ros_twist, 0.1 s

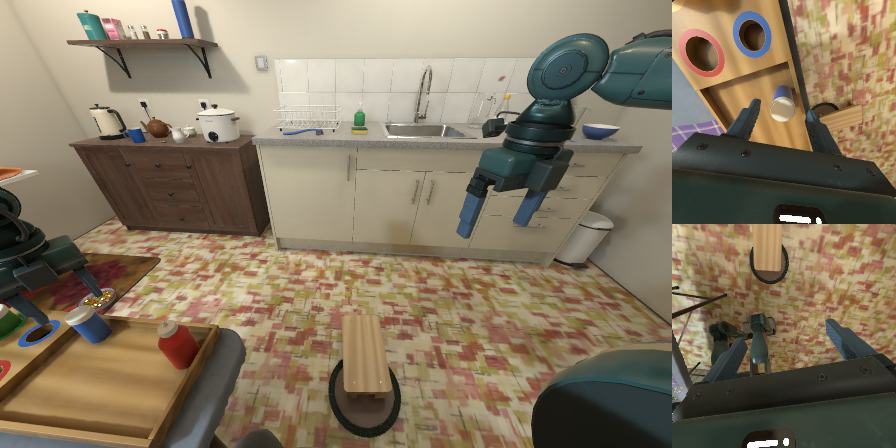R 336 -366 269, 0 0 -100, 0 -100 0, 110. L 518 378 114, 1 1 -100, 62 -78 -1, 63. Base. Camera 114 -26 471, 80 -24 -55, -29 -96 0

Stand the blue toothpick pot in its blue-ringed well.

right_twist: {linear: {x: 0.000, y: 0.000, z: 0.000}, angular: {x: 0.00, y: 0.00, z: 0.00}}
right_gripper: {position: 0.110}
left_twist: {linear: {x: 0.000, y: -0.001, z: -0.005}, angular: {x: -0.03, y: -0.01, z: -0.03}}
left_gripper: {position: 0.063}
cmd_vel: {linear: {x: 0.000, y: 0.000}, angular: {z: 0.00}}
